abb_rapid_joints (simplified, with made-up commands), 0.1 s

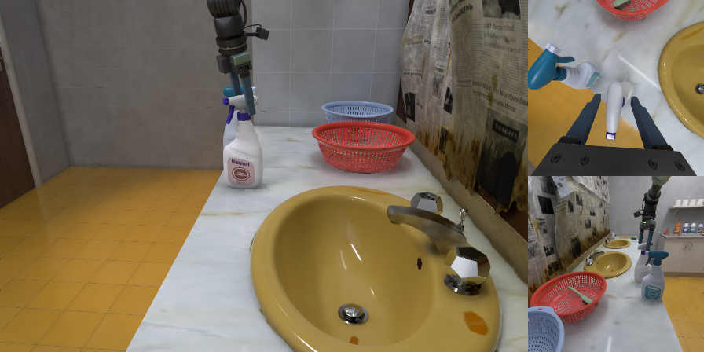R joints -106 71 141 137 148 90 -126, 184 144 1036, -10 28 -96, 97 -19 -16, 56. Torso joints 871. Camera 940 -419 1224, -72 59 -37, 64 77 -1
MoveAbsJ [-105.9,71.2,140.5,136.6,147.8,90.2,-125.6], v10, fine, tool0;
g_MoveTo 55.5;
Set_torso [870.7];

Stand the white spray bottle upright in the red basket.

g_MoveTo 17.3;
